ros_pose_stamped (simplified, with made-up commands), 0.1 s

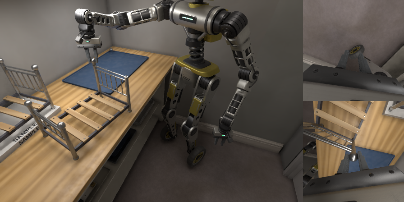R 578 -198 1046, 1 0 -100, 83 -56 1, 25. L 49 350 513, 0 0 -100, 71 -71 0, 30. Base. Camera 846 651 1430, -48 -63 -62, -79 61 0
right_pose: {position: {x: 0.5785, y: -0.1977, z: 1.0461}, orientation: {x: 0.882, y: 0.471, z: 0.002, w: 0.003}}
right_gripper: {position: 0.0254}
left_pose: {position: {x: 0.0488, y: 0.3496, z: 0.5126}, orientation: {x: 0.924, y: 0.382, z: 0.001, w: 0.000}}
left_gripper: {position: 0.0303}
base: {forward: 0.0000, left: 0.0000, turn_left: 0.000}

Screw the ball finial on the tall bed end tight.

right_pose: {position: {x: 0.5785, y: -0.1975, z: 1.0453}, orientation: {x: 0.830, y: 0.557, z: 0.002, w: 0.003}}
right_gripper: {position: 0.0364}
left_pose: {position: {x: 0.0490, y: 0.3497, z: 0.5125}, orientation: {x: 0.924, y: 0.382, z: 0.000, w: 0.000}}
